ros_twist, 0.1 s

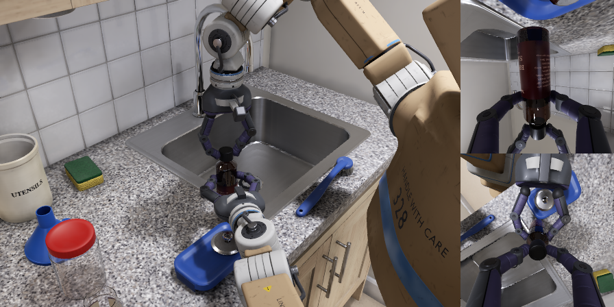R 356 -296 359, 0 0 -100, 98 20 0, 21, tips 0 -18 145, 0 20 146. L 357 -290 295, 17 -97 -17, 98 18 0, 37, tips 0 25 145, 0 -28 146. Camera 390 399 832, -5 -82 -57, -100 5 1

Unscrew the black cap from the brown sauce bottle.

right_twist: {linear: {x: -0.007, y: 0.000, z: 0.003}, angular: {x: 0.00, y: -0.03, z: 1.97}}
right_gripper: {position: 0.006}
right_thumb: {thumb_x: 0.000, thumb_y: 0.000, thumb_z: 0.000}
right_index: {index_x: 0.000, index_y: 0.000, index_z: 0.000}
left_twist: {linear: {x: 0.000, y: 0.000, z: 0.000}, angular: {x: 0.00, y: 0.00, z: 0.00}}
left_gripper: {position: 0.021}
left_thumb: {thumb_x: 0.000, thumb_y: 0.000, thumb_z: 0.000}
left_index: {index_x: 0.000, index_y: 0.000, index_z: 0.000}
